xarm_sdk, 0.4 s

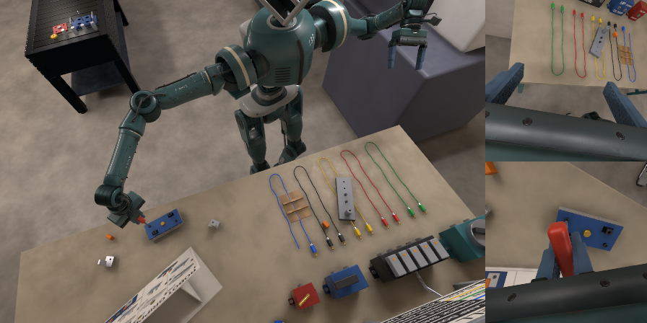R 218 -762 132, 1 0 -100, -42 91 -1, 16. L 343 339 321, 58 -45 -68, -42 -88 23, 110. Base. Camera 700 -551 1025, -45 22 -87, 55 83 -7
right.set_servo_cartesian([217.7, -761.7, 132.3, -179.5, 0.6, -155.4])
right.set_gripper_position(122)
left.set_servo_cartesian([343.3, 338.9, 321.2, 161.5, -44.4, -12.3])
left.set_gripper_position(850)
base.move(0.0, 0.0, 0.0)

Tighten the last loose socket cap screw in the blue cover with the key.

right.set_servo_cartesian([217.9, -761.6, 134.3, -179.2, -0.3, -103.0])
right.set_gripper_position(0)
left.set_servo_cartesian([343.1, 339.1, 321.2, 161.5, -44.4, -12.3])
base.move(-0.1, 0.1, 0.0)
